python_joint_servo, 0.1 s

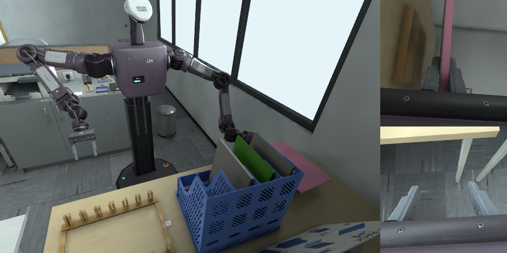R joints 70 119 -122 142 -1 -30 -102, 325 -362 96, 64 -4 -77, -6 -100 0, 70. L joints 59 52 -114 69 48 -52 2, 654 486 89, 85 53 -7, 7 3 100, 10. Torso joints 724. Base. Camera 1183 -281 728, -74 41 -53, 46 89 4
right.servo_j([1.220, 2.079, -2.125, 2.485, -0.016, -0.516, -1.782])
right.gripper.move(0.070)
left.servo_j([1.035, 0.912, -1.994, 1.206, 0.832, -0.909, 0.029])
left.gripper.move(0.010)
torso.move(0.724)
base.move(0.000, 0.000, 0.000)

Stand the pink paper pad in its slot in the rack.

right.servo_j([1.220, 2.079, -2.125, 2.484, -0.016, -0.515, -1.782])
left.servo_j([1.038, 0.908, -2.004, 1.201, 0.867, -0.913, 0.013])
left.gripper.move(0.000)
